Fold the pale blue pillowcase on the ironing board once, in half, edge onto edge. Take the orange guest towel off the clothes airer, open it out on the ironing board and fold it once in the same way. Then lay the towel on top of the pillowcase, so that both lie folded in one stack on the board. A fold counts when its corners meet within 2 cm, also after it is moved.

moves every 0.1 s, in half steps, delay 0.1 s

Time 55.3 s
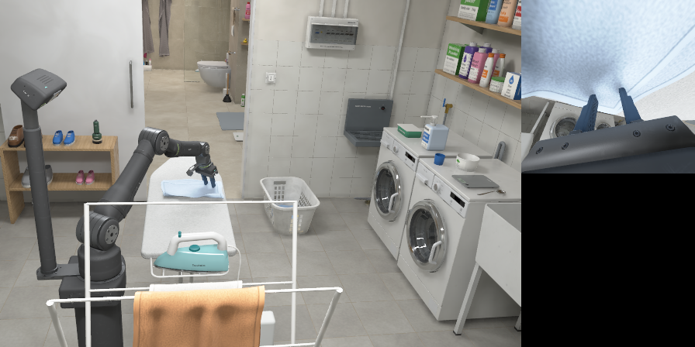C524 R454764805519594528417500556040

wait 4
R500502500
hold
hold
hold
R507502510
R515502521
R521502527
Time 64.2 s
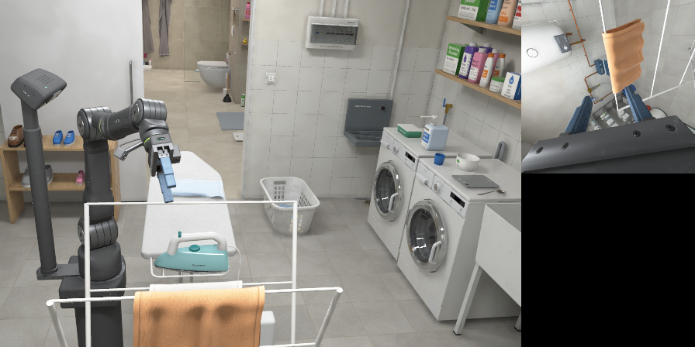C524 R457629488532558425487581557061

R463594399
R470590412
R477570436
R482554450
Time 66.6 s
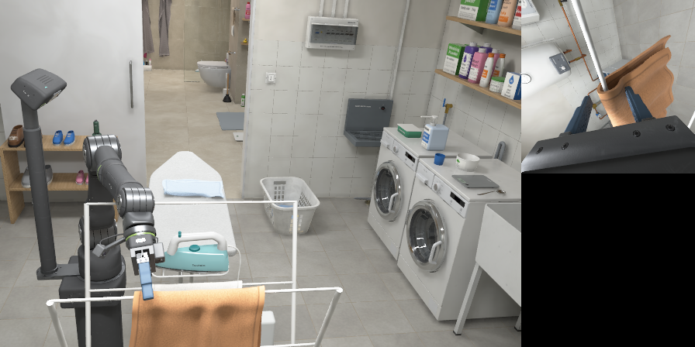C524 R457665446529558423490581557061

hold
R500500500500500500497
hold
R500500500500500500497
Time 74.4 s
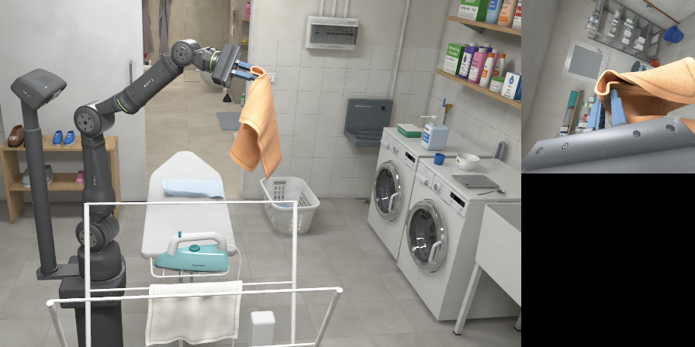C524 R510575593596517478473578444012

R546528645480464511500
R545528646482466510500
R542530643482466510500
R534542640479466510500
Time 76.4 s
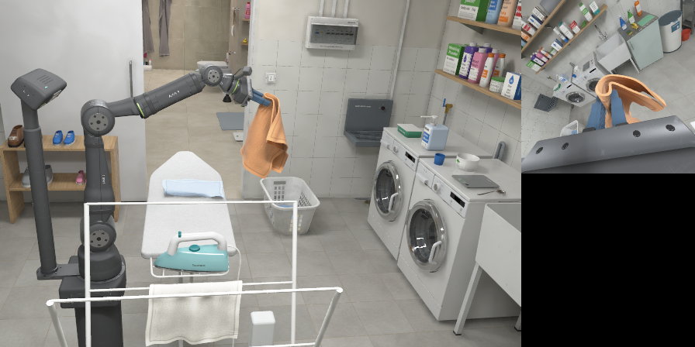C524 R516621678586544526513529405012

R478598609472474511504
R479600607472472511500
R479600610472472511500
R478598609473472510500
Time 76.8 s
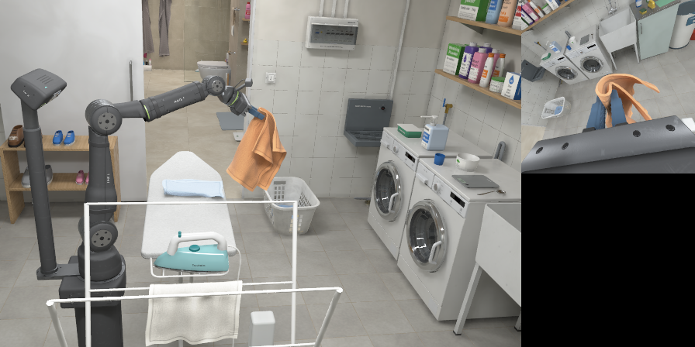C524 R511641700577556531529512405011

R470594610474466508500
R465582601477458508504
R461566594483450508500
R458548583489446508504
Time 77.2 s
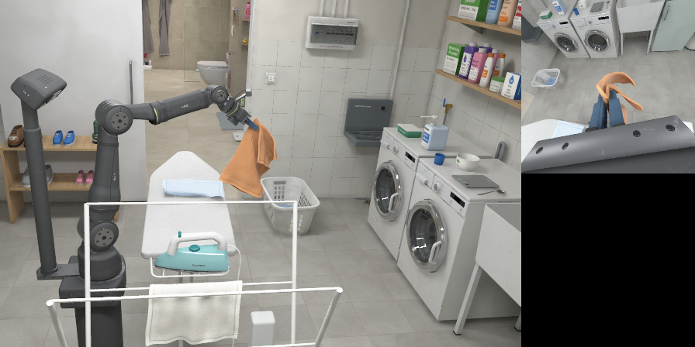C524 R505658722564566540554499416006

R455538574491444508500
R455536569493446507500
R454534567493446507500
R454534567493444507500
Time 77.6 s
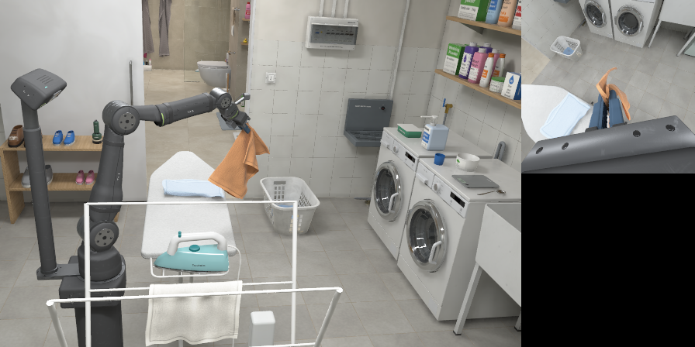C524 R496666737541572556582498443006

R454536567493442507500
R455534563491444506500
R454532556490444504500
R453532549490446501500
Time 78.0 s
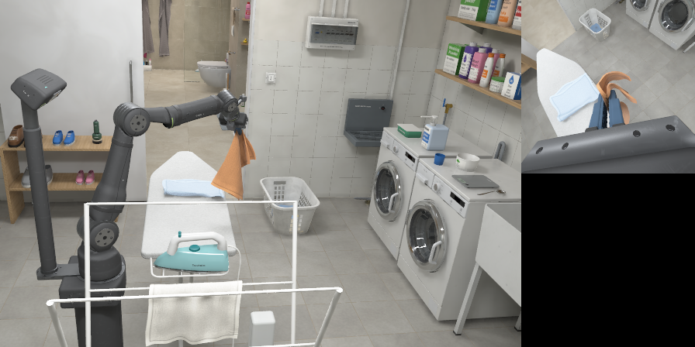C524 R486673750514577563598499479006

R450530543487444498500
R450528538486444497500
R456524532486446497500
R454526533486446497500
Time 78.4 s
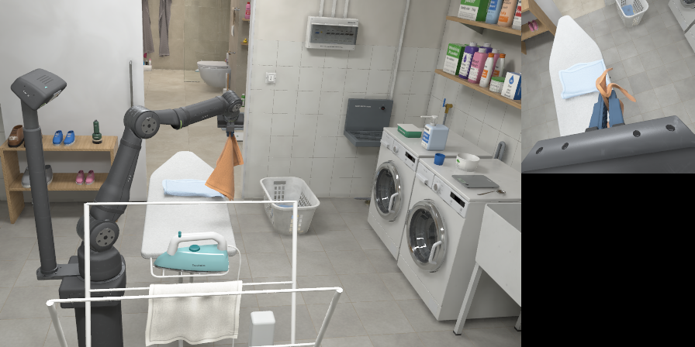C524 R476679758492582556598497518006

R454526531487446496500
R454526531487446496500
R456526529484446496500
R457524528484450496500
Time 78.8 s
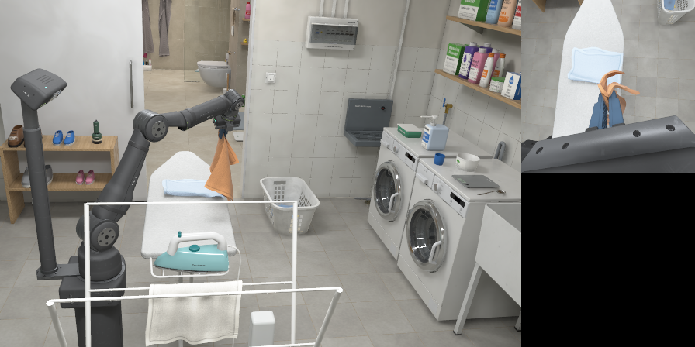C524 R467684764476588542585498553006

R464520524489456497500
R473516518493466499500
R487510510496482499500
R493502504
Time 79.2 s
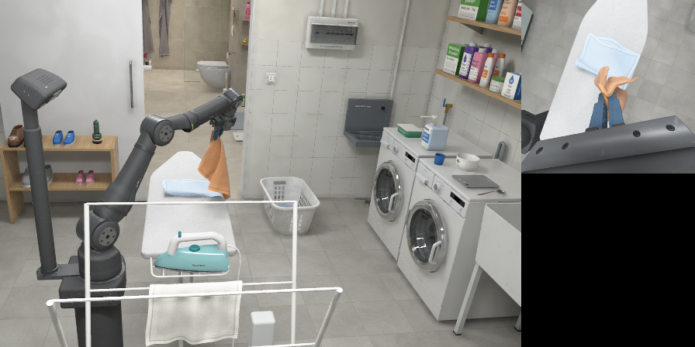C524 R461688768469590529569500572006

R500498497500498500500
hold
hold
hold
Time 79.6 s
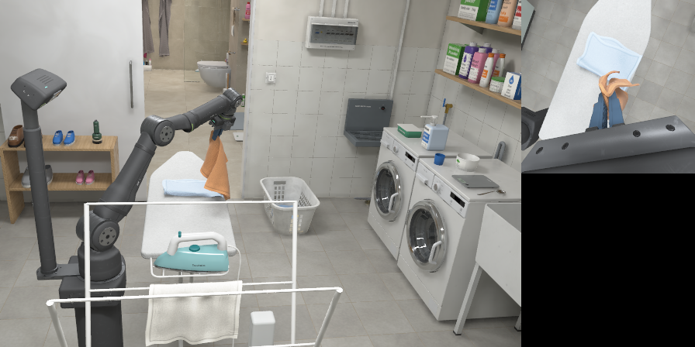C524 R461688768469590529569500572006

hold
R500500500
R499504499
R489526491501500496500
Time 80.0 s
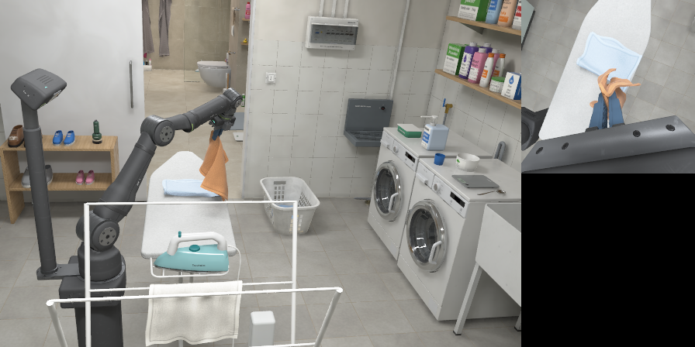C524 R461688768469590529569500572006

R476552479503500492500
R468570470506498489500
R466578466506498489500
R466578466506500489500
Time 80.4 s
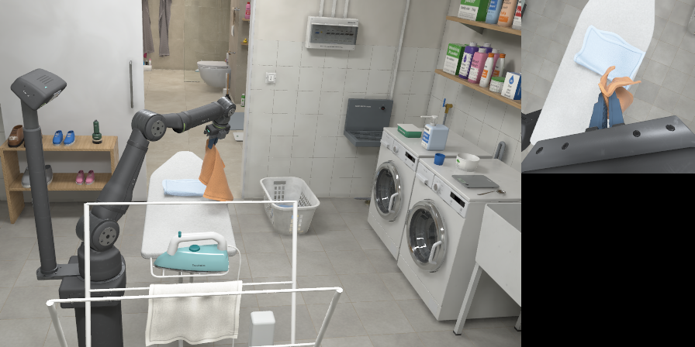C524 R456701763475591532569493573006

R465576467506500489500
R464576466506500489500
R464574463504502487500
R464570460504502487500
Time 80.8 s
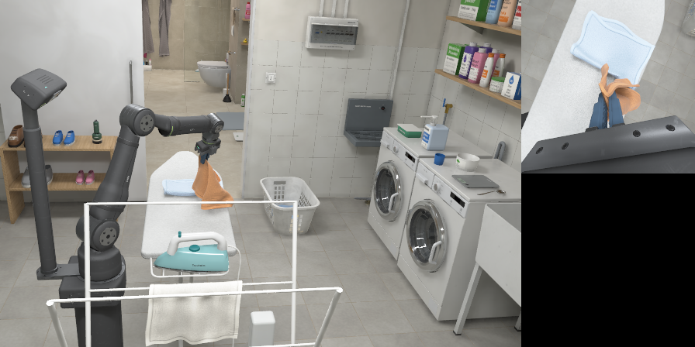C524 R448717756482592536568485571006

R461570457504502487500
R458566454504504487500
R455564451503504489500
R457562450503504489500
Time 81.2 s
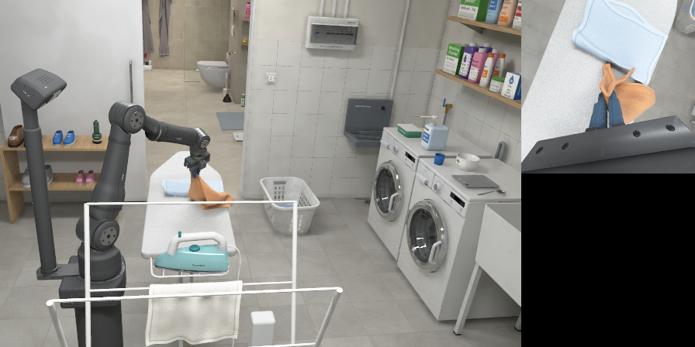C524 R440731747491592539568477569006

R458562449503506489500
R454562447503506489500
R455562449503506489500
R454556447503506489500
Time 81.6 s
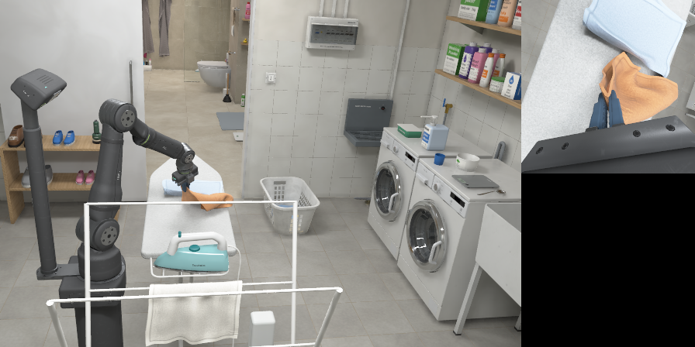C524 R431744736500591541569470566006

R450552443502506490500
R448546441500506492500
R447542440499508493500
R443536436499510493500
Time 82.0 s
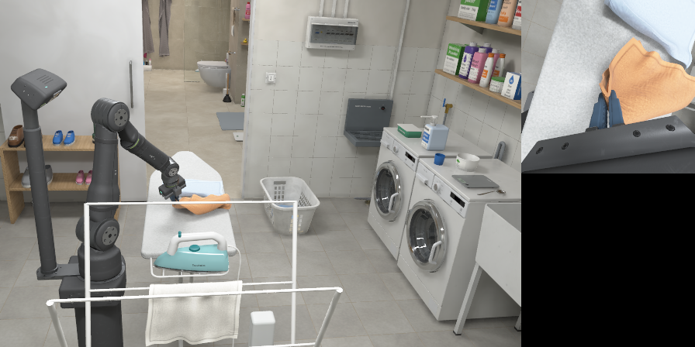C524 R420753724508591542570465562006

R443534436499510493500
R450528443499508496500
R458524454497506497500
R476514473
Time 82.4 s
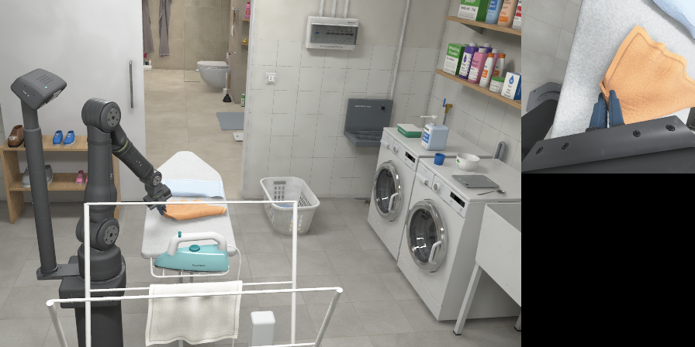C524 R410760713514591540572463559006

hold
hold
R500500500
hold
R500500500500500500540
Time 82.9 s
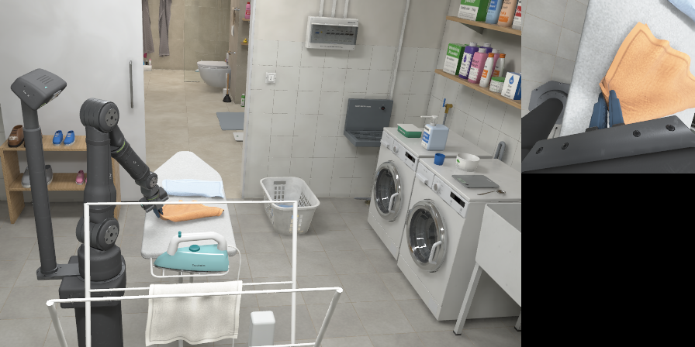C524 R409760711514591540572463559006

R500500500500500500540
R500500500500500500540
R500500500500500500540
R500500500500502500538
hold
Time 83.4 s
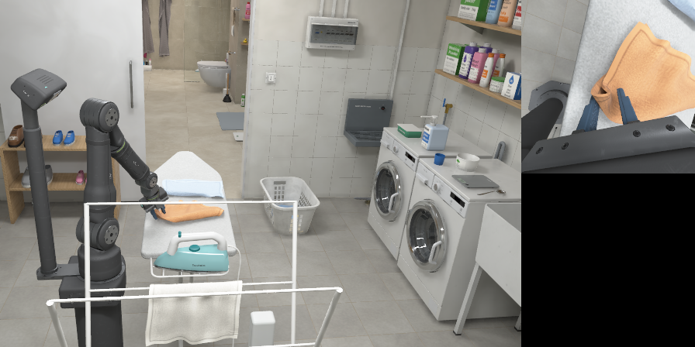C524 R409760711514591540572463559046

hold
hold
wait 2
R499470496
R500438492
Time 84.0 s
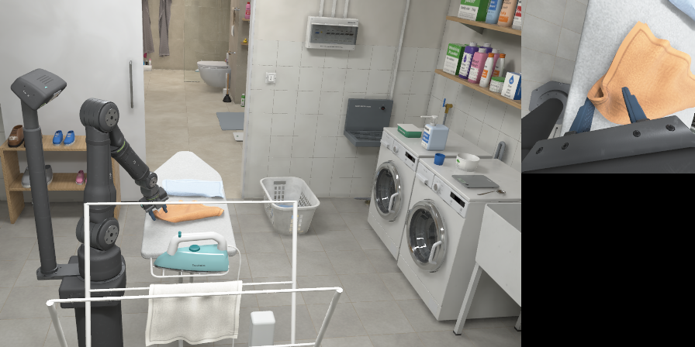C524 R408759711514591539573464558050

R513410493496512504500
R530402502490526510500
R549406510483540514500
R565414518479550518500
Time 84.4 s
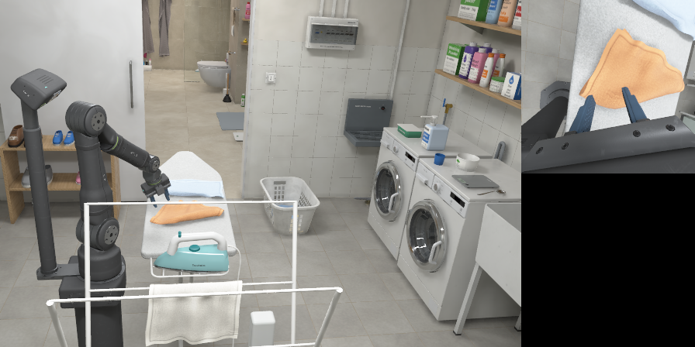C524 R414739711514594532583471548050

R572422522476556521500
R569422522477558522500
R565426521479554521500
R559432520479550518500
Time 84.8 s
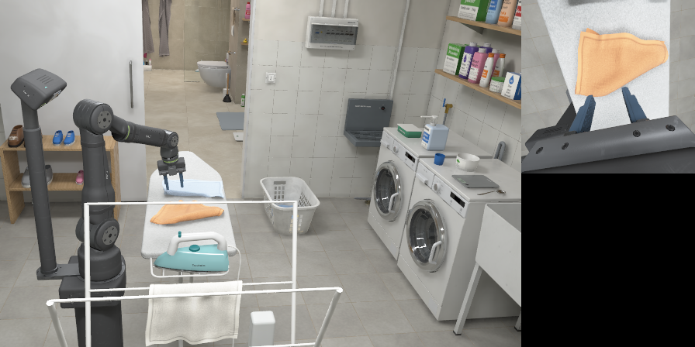C524 R428723715508599512598490515050

R552442519481542515500
R539456515486532511500
R523474506493518507500
hold
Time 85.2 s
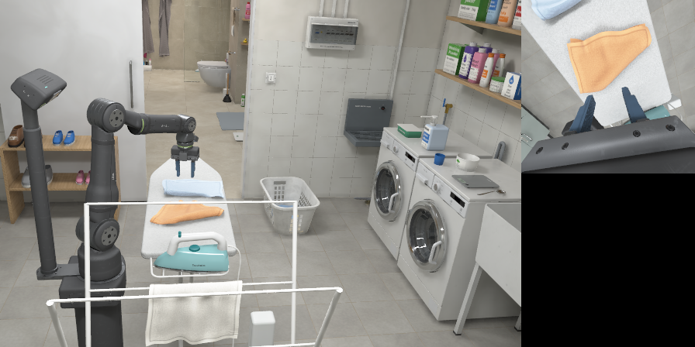C524 R436713718500600500600500491050

R500500500500502500500
hold
R500500500
R504504501499500501535
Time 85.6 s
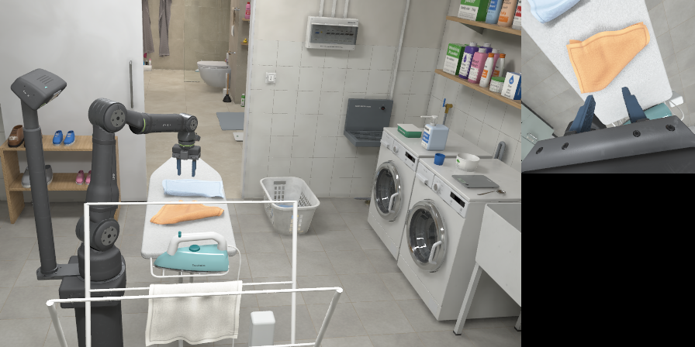C524 R436713718500600500600500490050

R520520509490510504500
R539544520482524510500
R559566529472536514500
R570578535466544517500
